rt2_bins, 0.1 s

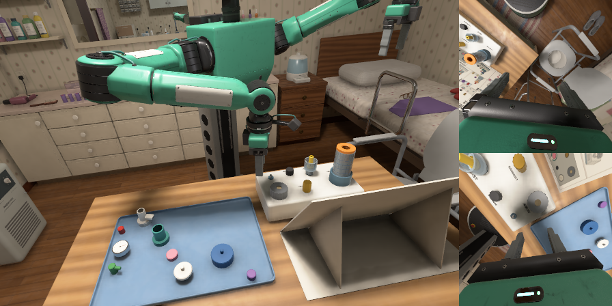R 514 -294 167, 0 1 -100, 65 -76 0, 51. L 597 212 415, 0 0 -100, 0 100 0, 110. Base. Camera 927 -697 579, -69 49 -53, 62 78 -8

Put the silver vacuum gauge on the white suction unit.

0 122 106 125 128 128 140 122 128 128 128 128 128 128 0 128 128 128
